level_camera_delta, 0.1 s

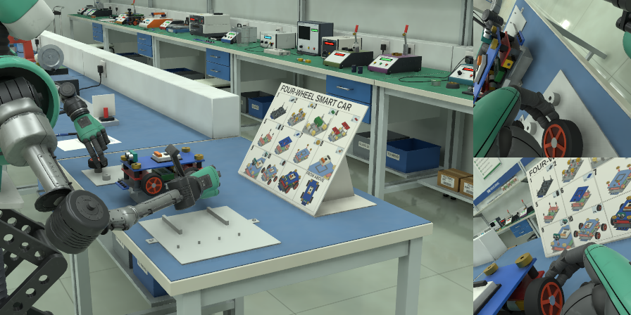R -117 522 1675, -37 32 87, 88 -18 44, 50, tips 13 13 124, 23 77 125, 5 77 125, -10 43 56, -22 41 51. L -425 542 1932, 31 94 15, -42 0 91, 56, tips 14 -8 124, 23 -79 126, 6 -79 126, -10 -40 66, -21 -39 60. Base. Camera 583, 0 27 96, 100 1 0

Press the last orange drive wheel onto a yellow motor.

R491503514500499500486t508551481i498473492m500475491r500500500l501500500 L500501502500500500480t503461492i499517497m500516495r500500497l500500497
